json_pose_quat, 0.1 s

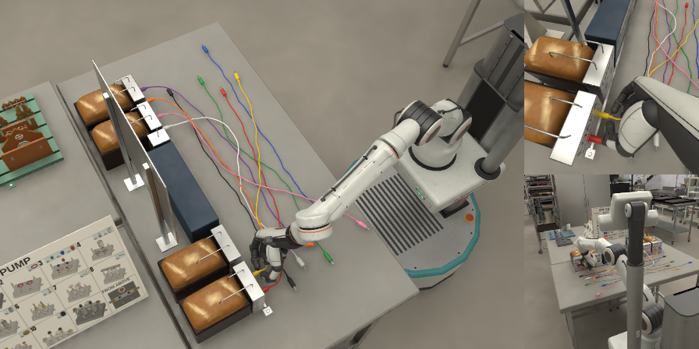R 847 127 44, 46 37 -81, -5 -90 -44, 8, tips 24 45 154, 25 88 156, 9 61 100, -14 57 92, -30 56 83. Base. Camera 1184 589 1583, -29 -42 -86, -86 51 4
{"arm": {"position": [0.847, 0.127, 0.044], "rotation": [0.215, -0.948, 0.076, -0.224], "gripper": 0.008, "thumb": [0.024, 0.045, 0.154], "index": [0.025, 0.088, 0.156], "middle": [0.009, 0.061, 0.100], "ring": [-0.014, 0.057, 0.092], "little": [-0.030, 0.056, 0.083]}, "base": [0.000, 0.000, 0.000]}

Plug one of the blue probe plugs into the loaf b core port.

{"arm": {"position": [0.847, 0.126, 0.043], "gripper": 0.009, "index": [0.025, 0.089, 0.156], "middle": [0.009, 0.061, 0.103], "ring": [-0.014, 0.058, 0.094], "little": [-0.030, 0.056, 0.084]}}
